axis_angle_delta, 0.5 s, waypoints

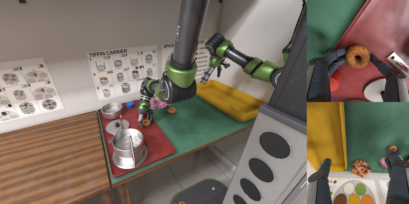R 417 -202 234, 18 0 -98, -17 99 -3, 126, tips 0 -75 146, 12 74 147, -12 74 147. L 441 248 21, 0 0 -100, -57 82 0, 56, tips 0 37 146, 12 -36 147, -12 -36 147. Base. Camera -228 466 570, 80 -33 -50, -40 -92 -4

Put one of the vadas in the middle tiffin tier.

right position: 0.0 0.0 0.0; rotation: -0.62 0.78 0.02 0.1
left position: 0.0 0.0 0.0; gripper: 3.8; thumb: 0.0 -0.6 -0.1; index: 0.0 0.5 0.0; middle: 0.0 0.5 -0.1
